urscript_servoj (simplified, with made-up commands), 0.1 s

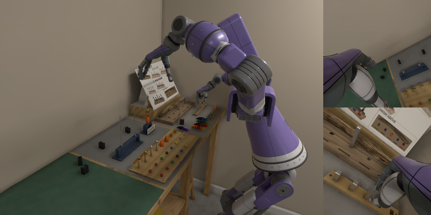R joints 123 109 -110 107 78 -43 10, 374 -529 72, 0 0 -100, 99 -14 0, 11, tips 15 29 125, 15 65 126, 7 44 74, -10 40 66. L joints 23 126 37 100 116 -78 30, 433 299 463, 0 0 -100, -100 0 0, 96, tips 15 12 123, 21 -106 124, 4 -106 125, -13 -107 122. Torso joints 440. Base. Camera 118 1155 711, 30 -88 -38, -94 -33 3
right: servoj([2.1538, 1.9068, -1.9158, 1.8703, 1.3585, -0.7532, 0.1783])
right: rq_move(226)
right: set_thumb([0.015, 0.029, 0.125])
right: set_index([0.015, 0.065, 0.126])
right: set_middle([0.007, 0.044, 0.074])
right: set_ring([-0.010, 0.040, 0.066])
left: servoj([0.3998, 2.2004, 0.6400, 1.7538, 2.0212, -1.3549, 0.5294])
left: rq_move(0)
left: set_thumb([0.015, 0.012, 0.123])
left: set_index([0.021, -0.106, 0.124])
left: set_middle([0.004, -0.106, 0.125])
left: set_ring([-0.013, -0.107, 0.122])
set_torso([0.440])
set_base([0.000, 0.000, 0.0000])

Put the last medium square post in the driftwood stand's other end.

right: servoj([2.1523, 1.9019, -1.9193, 1.8703, 1.3528, -0.7489, 0.1868])
right: rq_move(252)
right: set_thumb([0.015, 0.034, 0.125])
right: set_index([0.016, 0.057, 0.126])
right: set_ring([-0.010, 0.041, 0.066])
set_base([0.000, 0.000, 0.0004])
